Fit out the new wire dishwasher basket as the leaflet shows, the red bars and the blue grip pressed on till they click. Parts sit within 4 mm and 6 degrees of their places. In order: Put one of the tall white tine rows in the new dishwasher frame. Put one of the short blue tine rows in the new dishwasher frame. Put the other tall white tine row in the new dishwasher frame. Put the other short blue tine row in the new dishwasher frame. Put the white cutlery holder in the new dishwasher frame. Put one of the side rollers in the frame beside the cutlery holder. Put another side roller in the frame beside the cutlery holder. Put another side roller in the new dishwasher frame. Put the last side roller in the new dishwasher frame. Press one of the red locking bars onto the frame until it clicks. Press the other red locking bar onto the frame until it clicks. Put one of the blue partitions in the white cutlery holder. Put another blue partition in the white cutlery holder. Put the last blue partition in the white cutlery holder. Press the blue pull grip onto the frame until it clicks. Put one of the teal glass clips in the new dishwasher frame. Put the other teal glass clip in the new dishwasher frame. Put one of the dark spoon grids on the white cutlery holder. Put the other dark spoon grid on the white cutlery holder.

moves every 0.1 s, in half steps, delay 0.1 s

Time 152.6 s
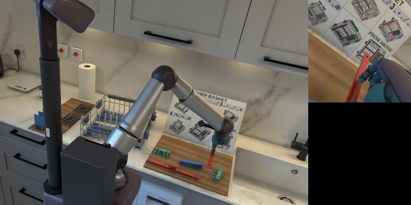C528 R598689514500600500534500594021t515523624i515572625m507545563r490542556l478542551e516593478

R373454558500496500500e401448476
R350484569500496500500e400452474
R341496571500494500500e404460469
R339498573
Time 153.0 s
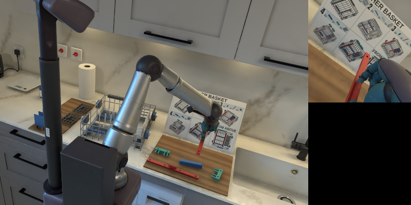C528 R576684524501600500532500595021t515523624i515572625m507545563r490542556l478542551e500585474

R339498573499496502500
R338498575500496503500
R338498575500494503500
R339500573
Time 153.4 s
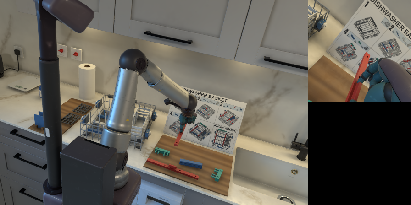C528 R550684536500600500530500595021t515523624i515572625m507545563r490542556l478542551e487581468

R339498573500494500500e437490481
R339498573e436496490
R339498573500496500500e431502499
R339498573502496501500e429508505
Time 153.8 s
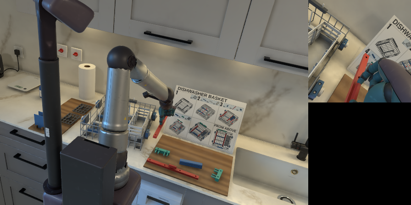C528 R527684547500600500528500596021t515523624i515572625m507545563r490542556l478542551e477580465

R339498573502494501500e421514513
R339498573
R339498573502496501500
R339498573502496501500
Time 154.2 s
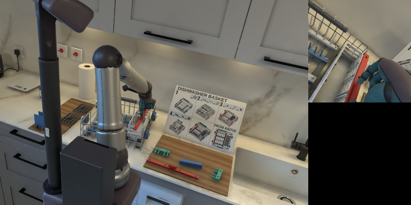C528 R502684560499600500525500597021t515523624i515572625m507545563r490542556l478542551e463582468

R339498573502496501500
R341498571502496501500e392552522
R341498571502496501500e392560522
R341498571502496501500e395566522
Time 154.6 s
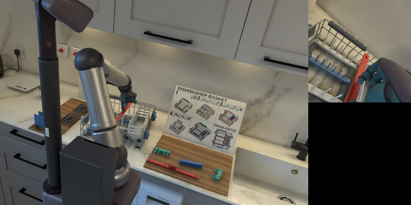C528 R475684572499600500523500597021t515523624i515572625m507545563r490542556l478542551e446590472

R342502573502494501500e405572524
R353520565
R371546557
R413584538
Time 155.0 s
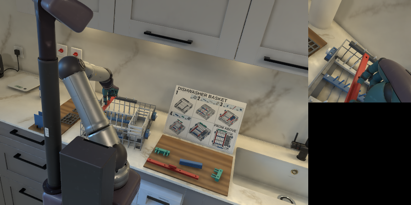C528 R450686584499600501521500598021t515523624i515572625m507545563r490542556l478542551e431602476

R454614518
R486618505
R501602498
R502564497
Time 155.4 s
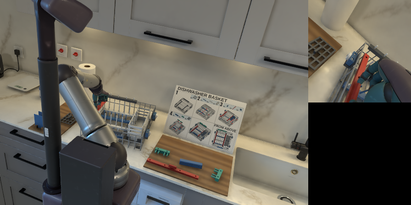C528 R442705588499600501521500598021t515523624i515572625m507545563r490542556l478542551e427611483

R501532496
hold
hold
hold
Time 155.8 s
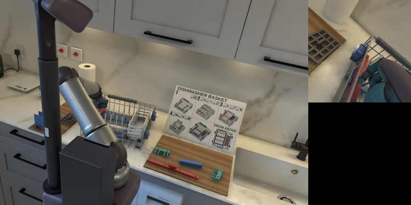C528 R442709588499600501521499598021t515523624i515572625m507545563r490542556l478542551e427612484

hold
hold
R504498498
R505498496
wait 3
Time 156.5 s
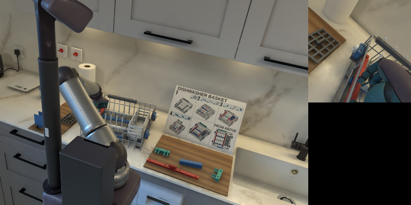C528 R442709588499600501521499598021t515523624i515572625m507545563r490542556l478542551e428612484

R502500497503498500500
R505502496506498499500
R505502496
R504502498504498501500
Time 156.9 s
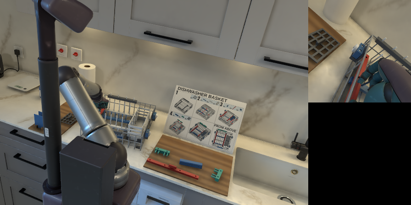C528 R442710588499600503520497598021t515523624i515572625m507545563r490542556l478542551e428611484

R501506498
R501512498
hold
hold
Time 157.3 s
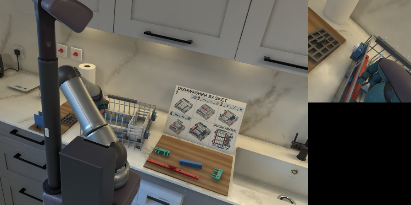C528 R442711588499600504519497598021t515523624i515572625m507545563r490542556l478542551e429611485

R501502498
hold
hold
hold
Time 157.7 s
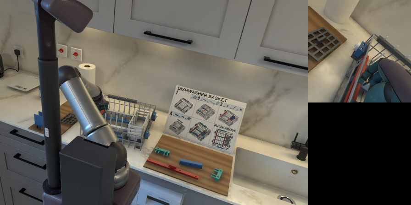C528 R442712588498600504519497598021t515522624i515572625m507545563r490542556l478542551e429612486

R501502498501500498500t500522494i503478494r500501500
R504508498502498497500t500523494
R503516500
R504520498
R504526498
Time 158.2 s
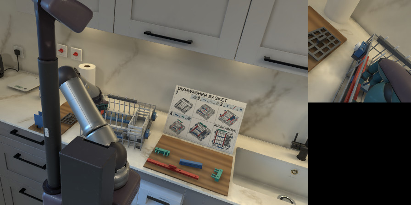C528 R442712588500600505518495598021t515522624i515571625m507545563r490543556l478542551e429612486

R504530498
Rt502523494
R504528498
hold
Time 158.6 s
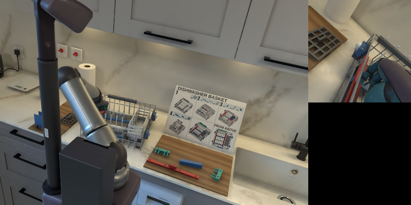C528 R442713588499600505518495598021t515522624i515571625m507545563r490543556l478542551e429612487

hold
R504514498
R504502498
R504496498
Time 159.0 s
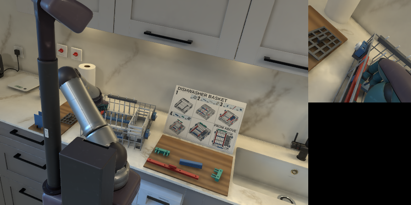C528 R442713588499600504518496598021t515522624i515571625m507545563r490543556l478542551e429612486

R504492498
hold
hold
hold
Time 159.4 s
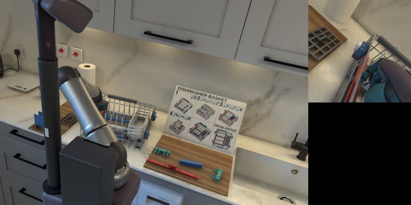C528 R442712588500600504518496598021t516521624i515570625m507545563r490543556l478542551e429612486

Rt500513498i501489498
Rt499500500i499500500
Rt500498500i500502500
Rt500496500i500504500
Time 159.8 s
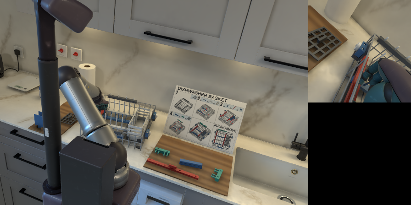C528 R442712588500600504518496598024t516519625i515572625m507545563r490543556l478542551e429612486

Rt500495500i501506500m500499503r500499502l500499501
Ri500505500m500499507r500500504l501498505
Rm500498507r500499504l500499503
Rt499500500m500500506l501498505
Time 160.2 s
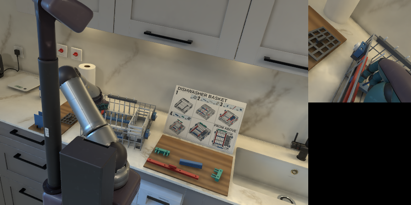C528 R443712588500600505518496598031t516515625i515577625m507544568r490543559l478540554e429612486

R501486496m500500505r500497504l500499504
R501462496r500498504e492492484
R505426494l500500502e493480470
R510394490500502500500r500500502e495468456
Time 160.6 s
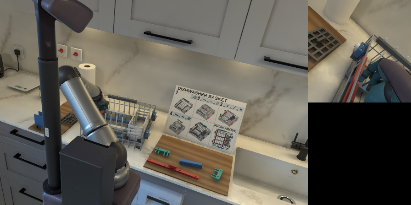C528 R443709588500600504518496598030t515515625i515578625m507543574r490540564l478539558e428610483

R536392474500510500500r500500502
R572418449499522502500
R607452425497532500500
R630478412497538500500
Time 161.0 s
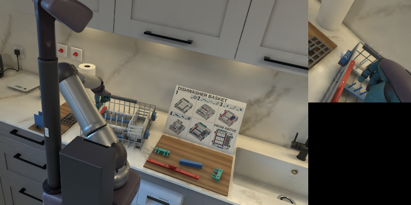C528 R449694583500600504525496597030t515515625i515578625m507543574r490540566l478539559e429603475

R639492406497542500500
R641498403497542500500e503480470
R641500403497542500500
R641500403497542500500
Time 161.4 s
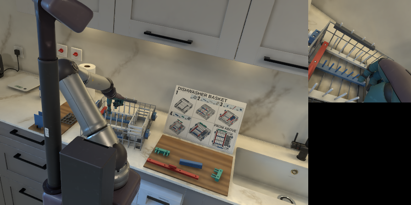C528 R471692569500600503546497589030t515515625i515578625m507543574r490540566l478539559e431598469

R644500402497544500500
R644500402497544500500
R642500401497544500500
R641500403497542500500
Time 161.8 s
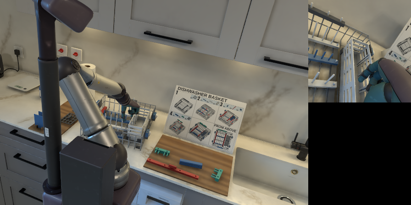C528 R494692553500600502566499575030t515515625i515578625m507543574r490540566l478539559e434595468

R641500403497542500500e523494519
R641498403497542500500
R642498401497542500500
R642498401496542499500
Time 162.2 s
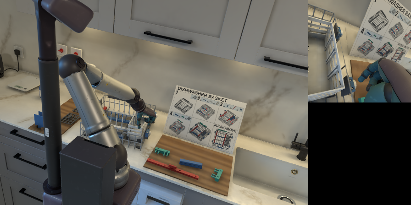C528 R520692536499600500584500555030t515515625i515578625m507543574r490540566l478539559e440594472

R642500401496542499500
R641500403496544499500
R641500403497544498500
R641500403497542498500
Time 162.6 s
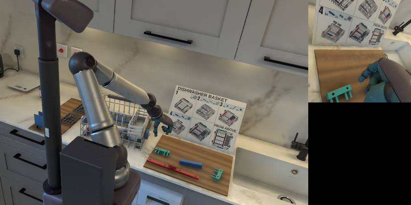C528 R540692522499600499593501536030t515515625i515578625m507543574r490540566l478539559e450593480

R641498403496542499500e580514567
R641498403496542499500e588520570
R642498401496542499500e595526570
R642500401497542498500
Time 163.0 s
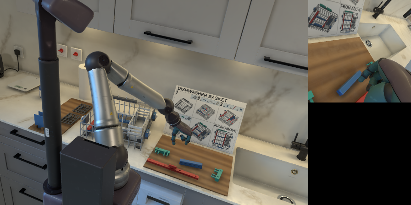C528 R563692507499600497599501513030t515515625i515578625m507543574r490540566l478539559e464595490

R642500401497542498500
R642500401497542498500
R641498403496542499500
R641498403496542499500
